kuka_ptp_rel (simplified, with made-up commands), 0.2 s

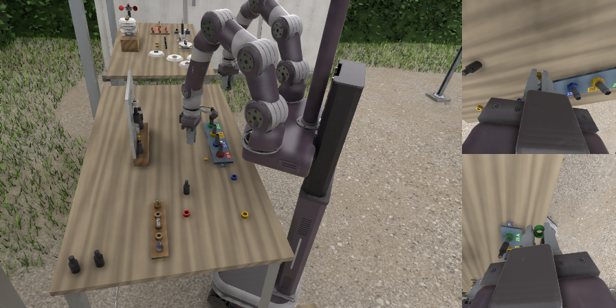R joints 30 24 29 94 0 33 5, 399 -381 154, -1 0 -100, -57 -82 0, 23. L joints -21 21 38 102 -2 18 30, 373 69 105, 1 1 -100, 11 -99 -1, 10. Torso joints 812. Base. Camera -107 1007 815, 25 -77 -59, -93 -36 8

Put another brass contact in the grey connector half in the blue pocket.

R: GRIP(0.7)
L: PTP_REL {A1 -8.38, A2 0.17, A3 -0.37, A4 -0.48, A5 -0.17, A6 0.69, A7 8.54}
L: GRIP(0.3)
